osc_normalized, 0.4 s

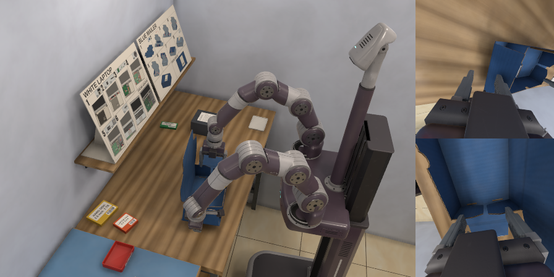R 456 -109 883, 0 0 -100, 100 5 0, 90. L 448 227 876, 1 -45 -89, 2 -89 45, 49. Base. Camera 259 1304 2174, 12 -77 -62, -98 -19 4

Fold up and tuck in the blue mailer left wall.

[0.000, 0.000, 0.000, 0.000, 0.000, 0.000, -0.92, 0.004, -0.248, 0.102, -0.112, -0.010, 0.009, -0.06, 0.000, 0.000, 0.000]
